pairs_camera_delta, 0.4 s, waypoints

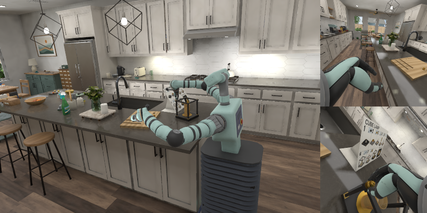R 163 -72 2065, 5 95 31, 33 -31 89, 9, tips 8 29 103, 21 51 105, 5 50 104. L -153 98 1451, 24 37 90, 96 3 -27, 13, tips 13 -21 104, 13 -58 106, 6 -37 62. Base. Camera 786, -6 -95 -31

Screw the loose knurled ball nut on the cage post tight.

R: position x=-1 y=+0 z=-1 rotation rx=+0.9 ry=+7.7 rz=+2.4 grip=-9 thumb thumb_x=+10 thumb_y=+17 thumb_z=-6 index index_x=-3 index_y=-9 index_z=-3 middle middle_x=+0 middle_y=-5 middle_z=-2 | L: position x=+0 y=+0 z=+0 grip=-1 thumb thumb_x=+0 thumb_y=+1 thumb_z=+0 index index_x=+0 index_y=+1 index_z=+0 middle middle_x=+0 middle_y=+0 middle_z=+0 | base forward=+0 left=+0 turn_left=+0.0
